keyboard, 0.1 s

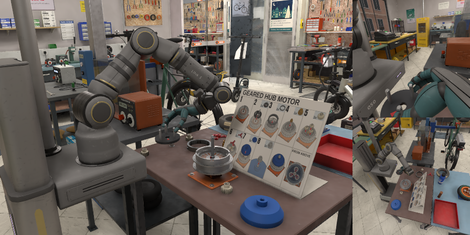R -33 340 994, -58 66 -49, -64 1 77, 51, tips 12 8 105, 18 71 105, 3 71 105. Base. Camera 520, -1 29 96, 100 4 0

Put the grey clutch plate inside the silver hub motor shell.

> d3 r5 s3 e4 x15
